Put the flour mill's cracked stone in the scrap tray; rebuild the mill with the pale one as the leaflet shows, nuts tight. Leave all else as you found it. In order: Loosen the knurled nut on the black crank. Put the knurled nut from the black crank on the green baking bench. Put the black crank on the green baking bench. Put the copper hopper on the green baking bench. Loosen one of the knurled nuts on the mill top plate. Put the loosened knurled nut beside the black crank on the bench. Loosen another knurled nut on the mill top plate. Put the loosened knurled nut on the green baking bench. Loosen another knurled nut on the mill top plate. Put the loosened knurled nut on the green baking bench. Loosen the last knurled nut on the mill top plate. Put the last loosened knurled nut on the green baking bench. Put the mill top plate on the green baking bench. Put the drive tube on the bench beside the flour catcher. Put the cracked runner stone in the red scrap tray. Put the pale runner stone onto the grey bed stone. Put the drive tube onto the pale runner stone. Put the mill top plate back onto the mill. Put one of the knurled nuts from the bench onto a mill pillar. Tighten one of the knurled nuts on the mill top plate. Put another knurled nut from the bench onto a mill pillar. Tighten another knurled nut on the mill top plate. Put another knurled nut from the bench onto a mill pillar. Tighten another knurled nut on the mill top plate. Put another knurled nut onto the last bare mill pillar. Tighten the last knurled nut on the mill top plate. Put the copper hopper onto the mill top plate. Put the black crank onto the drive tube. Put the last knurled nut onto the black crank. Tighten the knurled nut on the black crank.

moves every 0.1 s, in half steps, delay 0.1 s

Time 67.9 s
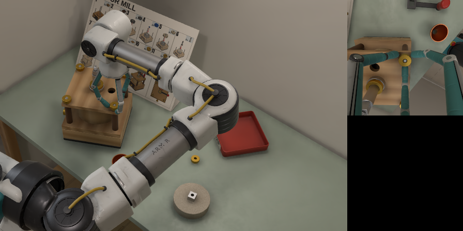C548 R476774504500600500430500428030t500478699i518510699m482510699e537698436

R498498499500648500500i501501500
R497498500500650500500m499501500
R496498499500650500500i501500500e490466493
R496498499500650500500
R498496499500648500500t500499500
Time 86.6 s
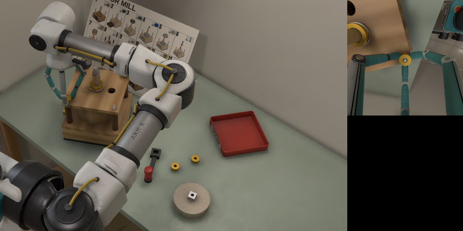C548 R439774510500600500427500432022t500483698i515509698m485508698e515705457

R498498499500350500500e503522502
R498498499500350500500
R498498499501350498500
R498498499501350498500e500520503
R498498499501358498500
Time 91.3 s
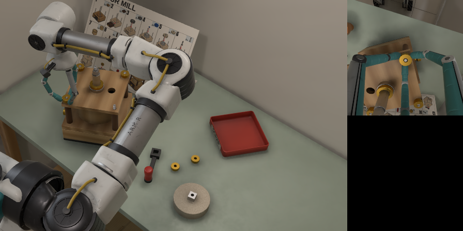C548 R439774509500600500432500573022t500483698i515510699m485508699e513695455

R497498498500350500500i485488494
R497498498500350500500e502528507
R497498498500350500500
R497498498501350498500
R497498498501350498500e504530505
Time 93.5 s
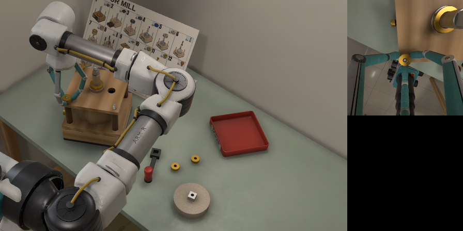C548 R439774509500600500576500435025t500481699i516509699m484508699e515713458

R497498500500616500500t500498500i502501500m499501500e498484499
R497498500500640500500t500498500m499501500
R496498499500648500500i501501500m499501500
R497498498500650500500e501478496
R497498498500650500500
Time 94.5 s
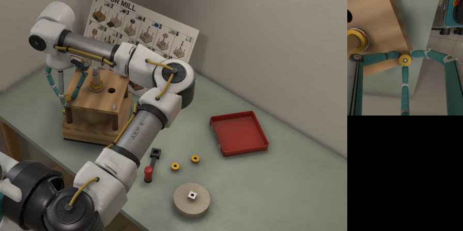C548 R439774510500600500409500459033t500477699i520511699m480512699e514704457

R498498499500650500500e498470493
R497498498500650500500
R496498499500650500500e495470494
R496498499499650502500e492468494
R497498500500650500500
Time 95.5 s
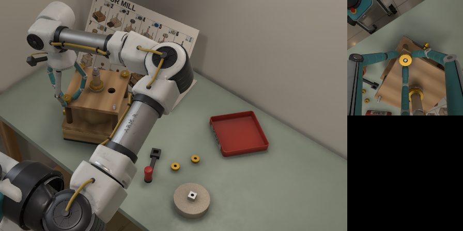C548 R439774509500600500525500597033t500477699i520511699m480512699e511689454

R497498500500624500500t500504500i497498500m504497500
R498498499500576500500
R498498499500508500500i497498500m504497500
R498498499500436500500t500503501i497498501m503498500e508520506
R497498498500386500500t500504499i495498499m505497498
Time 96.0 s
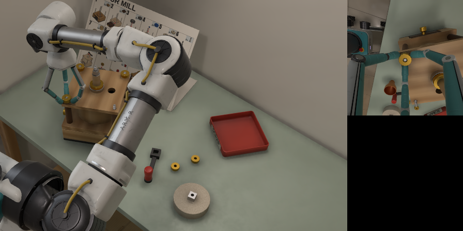C548 R439774509500600499575500566026t500480699i517510699m484509700e509684453

R496496499502360501500t500508497i489494496m512494496e517536508
R497496498502352501500t500513495i484489493m517491493
R497496500500350500500t500511496m518491493
R498496499501350498500e510540510
R497496500501350498500i486488494m517492494
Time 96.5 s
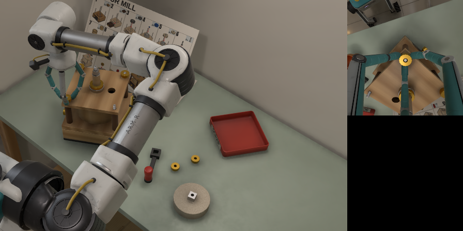C548 R439774509500600500481500598022t500483698i515510699m485508699e512691454

R497494498500350500500
R497496498500350500500m517493494e508540509
R497494498500350500500
R497494498500350500500e506528505
R497494498500350500500
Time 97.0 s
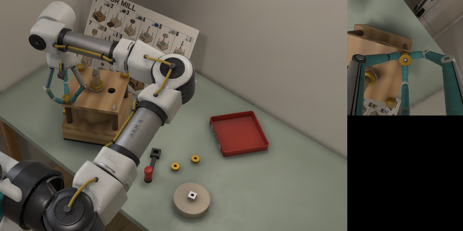C548 R439774510499600500403499525022t500483698i515509699m485508699e514700456

R497494498501352498500
R497494498501352498500e500528507
R497494498501350498500
R498494499501350498500
R498494499500350500500e503522502
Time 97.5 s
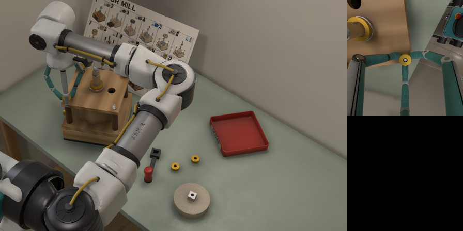C548 R439774510500600500435500424022t500483698i515509699m485508699e515706457

R500494497500350500500
R498492499500350500500
R498494499501350498500e500520503
R498498499501350498500
R498498499501378498500
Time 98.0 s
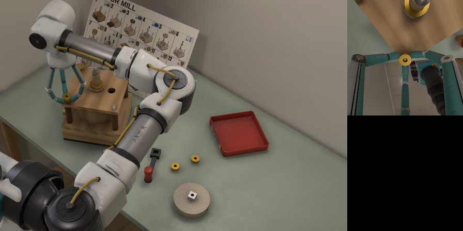C548 R439773509500600500540500409022t500482698i516508699m486509699e515711458

R498498499500426500500i484491493m515491494
R498498499500468500500
hold
hold
hold
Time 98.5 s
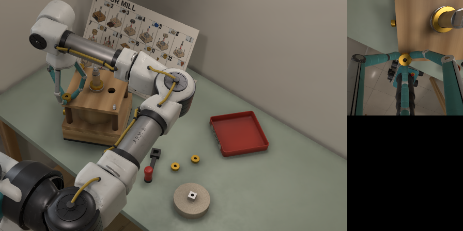C548 R439773509500600500576500435022t500482698i516508698m486508699e515713459

R497478500500512500500
R497456500500524500500
R500424500500542500500e494450495
R504400498500556500500t500509497i487492495m513494495e496434489
R526380495500572500500e503400472
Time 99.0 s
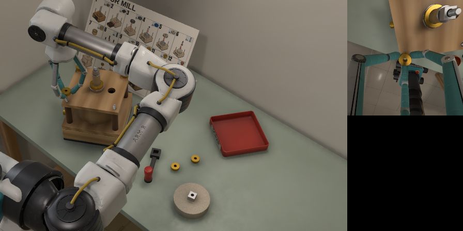C548 R439765510500600500564500423022t500482698i516509698m486508699e514709458

R553380492498584499500
R594418488498590499500t500509498e550418437
R625470486500592500500e577460430
R644520485500594500500t500510497i485491494m514492495e595496424
R646550485500594500500e596522425
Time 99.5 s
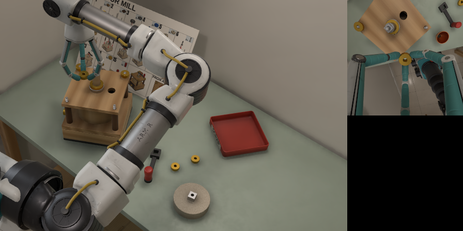C548 R457748508500600500505500400022t500482699i516508699m486508699e521692448

R642566484498594499500i484492494e588530426
R638572486498592499500t500511497m514491495e580534427
R636572485498592499500e571536428
R638574486500594497500e567540428
R638576486500594497500t500509497i487492495m513493495e560542430
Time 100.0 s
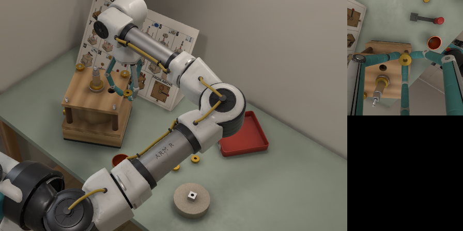C548 R488763505499600500439499421022t500482698i516509698m485508699e540697432

R635580486500594497500t500506498i490493496m510495496
R628590486501592498500
R615602486501592498500t500507498
R597618488501592498500i489495496m509495497
R577628490500590500500
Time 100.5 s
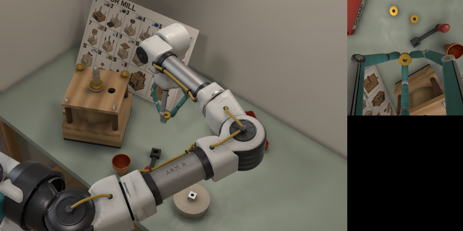C548 R517783502500600500402500479022t500482698i516508699m486508699e551707418

R552628494500584500500
R531620496500576497500t500508498i489493496m511494496
R514604498500564497500t500510497i487492495m513493495
R504586498501552498500t500508498i489493496m511495496
R500564500501538498500i489494497m510495497
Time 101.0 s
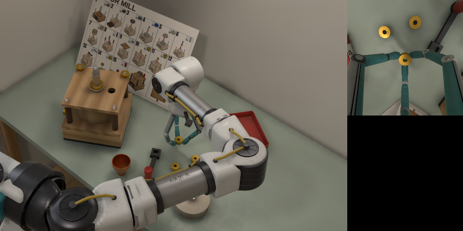C548 R526809501500600499407500536022t500482698i516508698m486508699e555721415

R498544499501528498500t500507498e499520502
R497524498i489494496
hold
R497500498502502501500
hold
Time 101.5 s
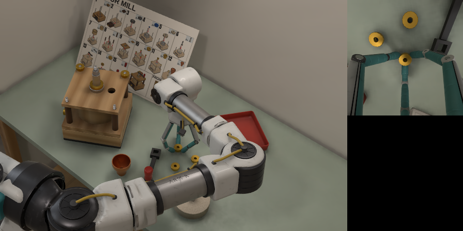C548 R527817501500600500414500551022t500482698i516509699m485508699e554725415

hold
hold
Rt500504499i495497498m505497498
Rt500501500i500500501m501500500
Rt500499500i501500500m499501500
R497498500t500498500i501501500m498501500
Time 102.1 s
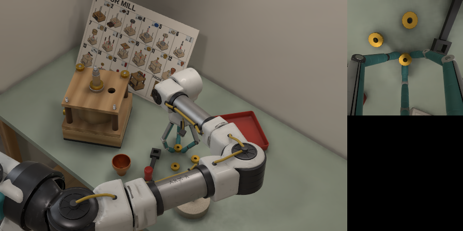C548 R527817501500600500414500551024t500481699i517509699m485508699e555725415

Ri502501500
Ri501501500
R497486500t500495500i505503500m494504500
R497464500500504500500i506504500m492505500
R497430500501518498500m494504501
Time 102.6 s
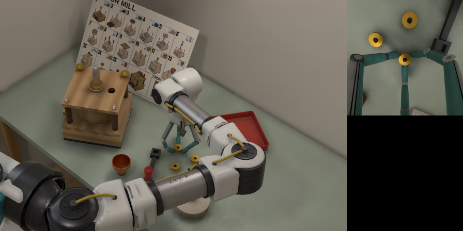C548 R526817501499600500414500551030t500478699i519510699m482510699e554725415

R498400499501540498500t500499501i501501501m498501501
R498376499500560500500e500442493
R494358501500574500500m501500500e496432499
R488350506497580500500e490426503
R474346511497584500500e482430517
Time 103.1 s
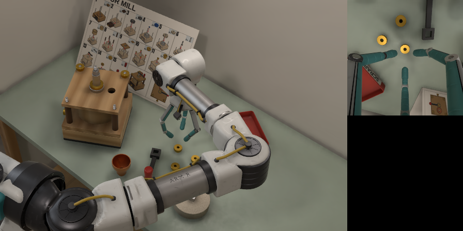C548 R527796501500600501434499575040t500474700i523513700m477513700e555716413

R456352522497584500500e473428530
R435364534500584500500t500499500e463428542
R414382545500584500500e450430560
R394400555500586500500e438436573
R379420562500586500500e426440582
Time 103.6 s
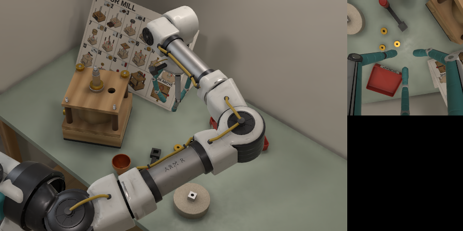C548 R517766506500600501491499600040t500473700i523513700m477513700e548699420

R371436566500586500500e418450586
R368444569500586500500e407452588
R367448570500586500500e400454580
R367448570500586500500e391456576
R367450570502584501500e382462577
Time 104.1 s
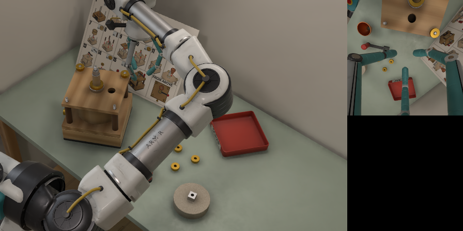C548 R490751521500600500553500585040t500473700i523513700m477513700e529687439

R367452570502584501500e374468571
R364456571503584500500e364476568
R366476569501586498500e358490563
R370506567501586498500e358506559
R388544559502582501500
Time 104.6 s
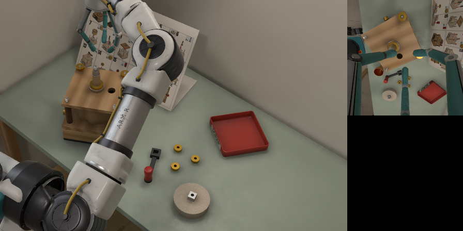C548 R462742537500600499593500537040t500473700i523513700m477513700e501680454

R416578542503576500500
R449596524503568500500
R474596511503558500500
R488582503502548501500e500528513
R496564499502536501500e503520510
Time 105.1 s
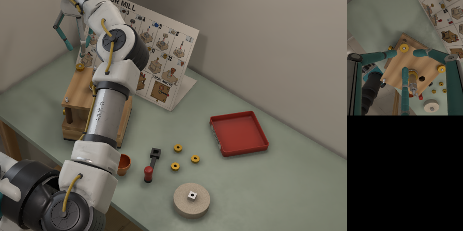C548 R445758546500600499598500482040t500473700i523513700m477513700e485686463

R498542499500524500500
R500522497
hold
R500500497502502501500
hold
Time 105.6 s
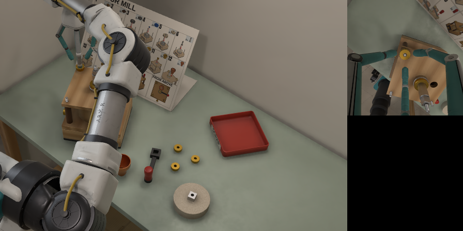C548 R444767546500600499594500465040t500473700i523513700m477513700e485689464

R498498499
R497500498500504500500
R497516498500530500500
R498534499498552499500
R498542499500548500500
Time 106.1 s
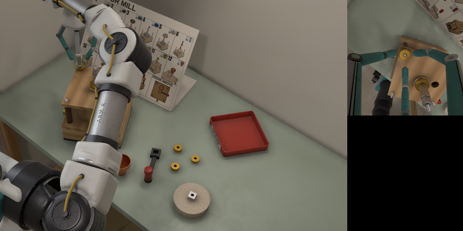C548 R444768546499600500592501460040t500473700i523513700m477513700e486688463

R498538499501528498500t500503500i497499500m503498500
R500522497t500506500i495497500m507496500
R500510497i495497500m504497500
Rt500506500i495497500m504497500
Rt500502499i498499499
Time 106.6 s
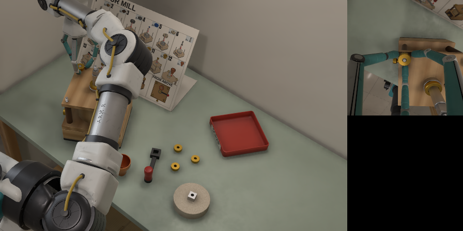C548 R445775546500600500581500441029t500478700i519511700m482510700e486690464

Rt500506498i493496498m507496498
Rt500510496i488493495m512493495
Rt500514496i484491494m517490494
R498498499500492500500m515491494
R498498499500450500500e501512506
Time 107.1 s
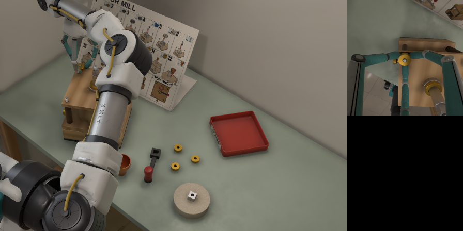C548 R444775546500600500581500442023t500481699i515509699m486509699e486690464

R498498499500404500500i486490494
R498498499500368500500e512526507
R498498499500356500500
R498498499500350500500e510530507
R498498496500350500500i487489494m516493494
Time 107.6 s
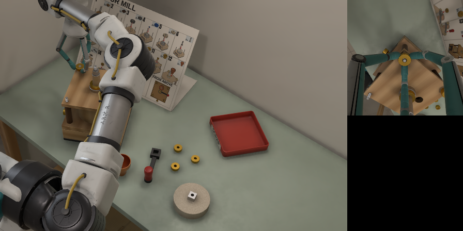C548 R444775546500600500599500516022t500482699i514509698m485508699e488694465

R498496496500350500500e508526506
R500496497500350500500
R500496497500350500500
R500498497500350500500e504524505
R500498497500352500500
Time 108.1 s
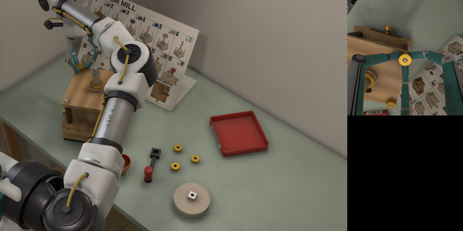C548 R444775546500600500528500596022t500482699i515509698m486509698e491700466

R500498497501352498500
R500498497500350500500t500511497i485488494e502522504
R500496497500350500500
R500496497500350500500
R500498497500350500500e500520503
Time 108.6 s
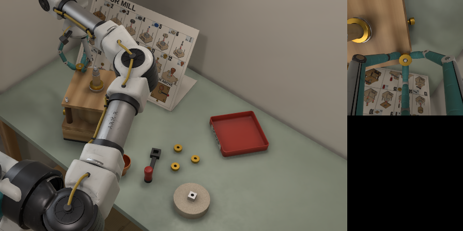C548 R444775546500600500426500567022t500483699i515509699m486509698e492704467

R500498497501350498500
R500496497501350498500e498512503
R500498497500350500500
R500496497500350500500e499514502
R500498497500350500500
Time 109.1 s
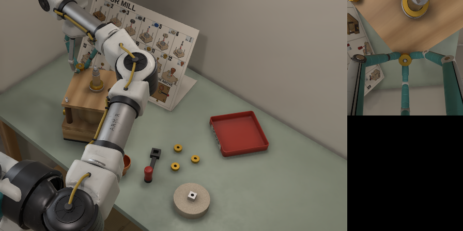C548 R444775546500600500407500462022t500483699i515509698m485509699e493707467

R500498497501350498500e495508504
R500498497500350500500
R500496497500350500500
R501498498500350500500e499512502
R501498498500360500500
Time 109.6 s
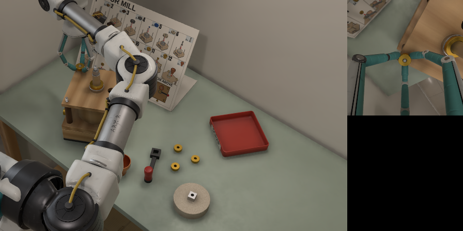C548 R444775546500600499494499400022t500482699i514509698m485508699e493710467

R498496499502400501500t500511496i487488494m517493494
R498498499
R498498499500482500500
hold
hold
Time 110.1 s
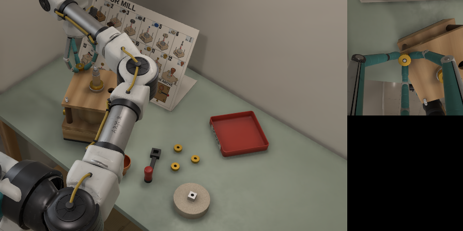C548 R444775546500600500547500412022t500482699i515508698m485509698e493711468

hold
Rt500506499i493494498m508496498
R498498499500506500500t500501500i500500501m500500501
R498498499500548500500t500499500i501500500m499500500
R500498497500594500500t500498499i501500499m499501499e501494498
R500498497501630498500i501501499m499500499
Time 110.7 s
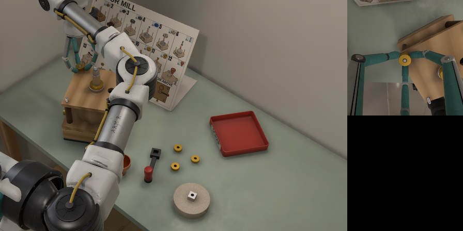C548 R444775546500600499533500406026t500480699i516509699m483510699e492711468

R498498499501644498500t500499500e500490497
R497498498500648500500
R498498499500650500500e496488499
R498498499500650500500t500501500
R498496499500650500500
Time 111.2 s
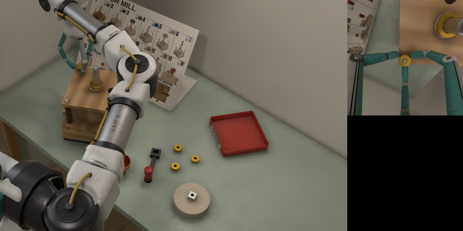C548 R445775546500600500433500426029t500479699i517510698m482511699e493709467

R497498498500650500500e494490501
R498498499500650500500
R498498499500650500500e493484500
R497498498500650500500
R497498498500650500500e493488500
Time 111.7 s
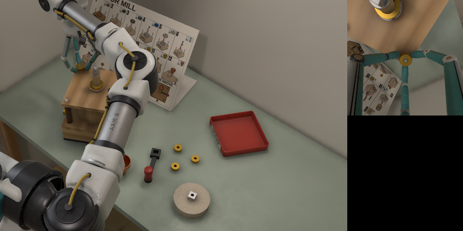C548 R445774546500600500404500528028t500480698i518510699m482510699e493706467

R498498499500648500500
R498498499500648500500e490482500
R498498499500650500500
R498498499500650500500
R498498499500650500500i499499500e488482499
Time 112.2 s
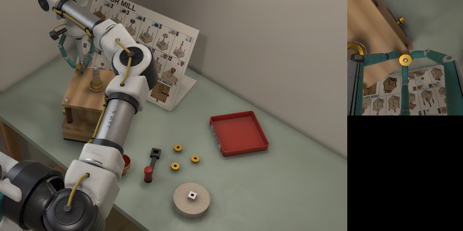C548 R444775546500600500483500599028t500480698i518510699m482510699e491702466

R498498499500650500500
R498498499500650500500
R500498497500650500500e490480497
R498498499500642500500t500500501i501501501m501500501
R497496498500600500500t500502501m503499501
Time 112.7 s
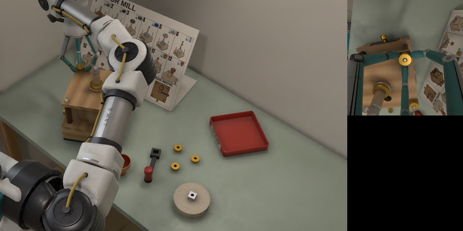C548 R445775546500600499582500558028t500479699i518510699m482510699e490698466

R497498498501546498500t500498501
R498498499500470500500t500503499i495498499m503498499
R498498499502408501500t500508497i489494496m509495496e506518505
R498498499502368501500i490494497
R498498499500354500500t500505499i493494498m507497498e506522502
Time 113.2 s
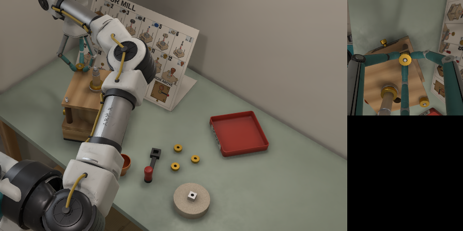C548 R444775546500600500581500558023t500482698i515510699m485508699e490697466

R500498497500352500500t500506498i492493497m509497497
R498498499500352500500t500507498i490491496m511496496
R500498497500350500500t500509498i488490496m513495496e504524505
R500498497500350500500t500510497i486490494m515493495
R497496498501350498500t500511497i484489494m516492495e500516503
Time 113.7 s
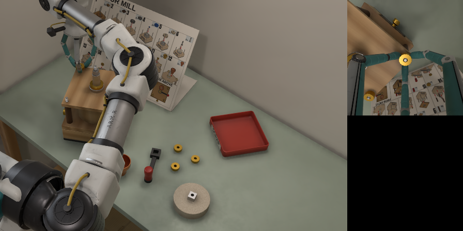C548 R445775546499600500484500599023t500482698i516510699m485508698e492702466

R497498498501350498500m516492494
R497496498500350500500t500510497i485488494
R500498497500350500500e499518504
R500498497500350500500
R500498497501350498500
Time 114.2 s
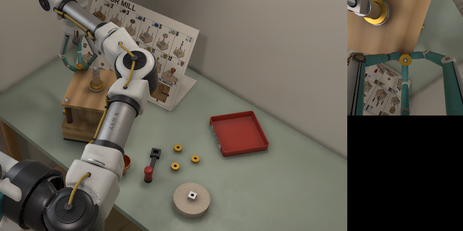C548 R444775546500600500404500528022t500483698i515510699m485508699e492706467

R500498497501352498500e496512505
R500496497500352500500
R500496497500350500500m517493494
R500498497500350500500e499514502
R500498497501350498500
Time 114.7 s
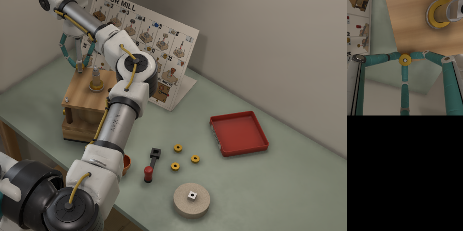C548 R444774546499600500433499426022t500483698i515510699m485508699e493709467

R500496497501350498500e496508502
R500498497500350500500
R501498498500358500500
R501498498500400500500i486488494m518494494e496506502
hold
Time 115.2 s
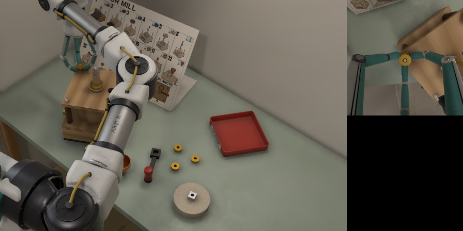C548 R444774546500600500535500406022t500482698i515510699m485508699e492711468

hold
hold
hold
R501498498500498500500t500508498i489491496m513496496
R501498498500506500500t500503500i496497499m505499499
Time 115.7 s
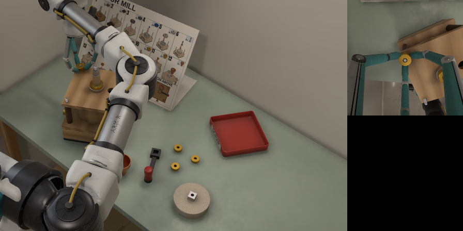C548 R444774546500600500547500412022t500482698i515509699m485508699e492711468

R501498498500548500500t500499500i501500500m499500500
R501498498500598500500i501501500m499501500e501498498
R500498497501632498500t500499500i501501500m499501500
R498498499501646498500t500498500i502502500m499500500e496490499
R497496498500648500500m499500500
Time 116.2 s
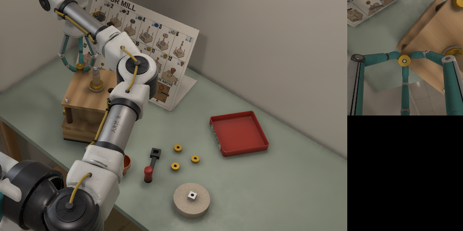C548 R445774546500600500494500400027t500480699i516510699m483511699e493710468

R497496498500650500500i502501500m499500499e496490499
R498498499500650500500t500500499
R498498499500650500500t500499500i502500500m498501500e496486499
R498498499500648500500i501500500
R497498498500648500500i501500500
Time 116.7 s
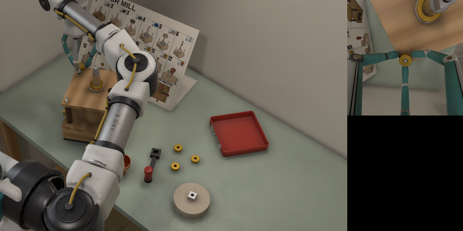C548 R445774546500600500407500462032t500478699i519512699m481511699e493708467

R497498498500650500500e494492501
R498498499500650500500t500499500i501500500m499500500
R498498499500650500500e493484500
R497498498500650500500
R498498499500650500500e491482498
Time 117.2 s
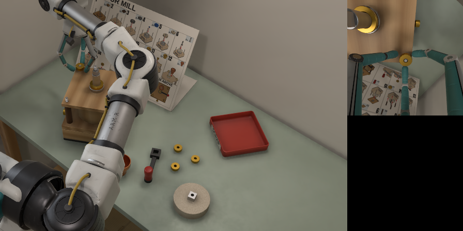C548 R445774546500600500426500567034t500476699i520512699m480512699e492705467

R497498498500650500500
R498498499500648500500e491484498
R498498499500648500500
R498498499500650500500e488480499
R498498499500650500500
